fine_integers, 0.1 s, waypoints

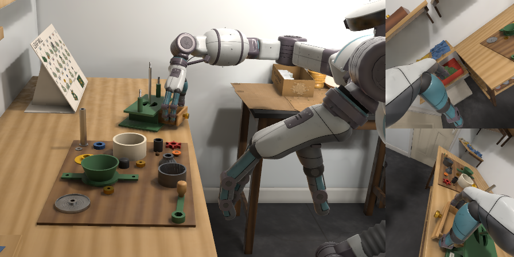R 686 -462 48, 0 0 -100, 34 94 0, 91, tips 21 1 154, 30 111 155, 6 112 155. L 546 602 289, 0 0 -100, -100 0 0, 119, tips 21 13 152, 30 -130 154, 6 -130 154. Base. Camera 714 1248 665, -5 -93 -37, -100 4 5
68634,-46153,4794,5406,30899,-59,9083,2146,62,15368,2978,11128,15472,588,11242,15454,54639,60190,28933,-22212,22210,12,11900,2138,1350,15194,2988,-12957,15361,575,-13008,15449,0,0,0

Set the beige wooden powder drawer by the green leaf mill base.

69854,-46629,4694,5399,30871,-102,7588,2337,3681,15252,2949,8742,15373,588,10075,15354,54618,60209,28948,-22209,22208,-2,11900,2138,1350,15194,2988,-12957,15361,575,-13009,15449,-3,23,3
